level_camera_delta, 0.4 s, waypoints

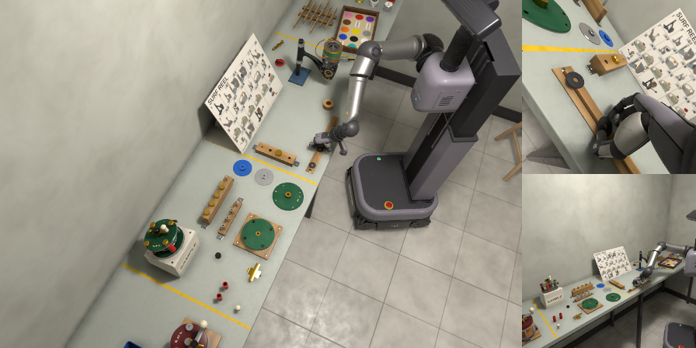R 251 1504 979, 0 100 0, -96 0 27, 15, tips 14 18 91, 14 56 92, 5 37 62, -9 34 55. Base. Camera 1515, 0 87 50, 100 0 0

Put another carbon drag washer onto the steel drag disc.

R500501500500500500485t500506498i501494498m500500495r500500497
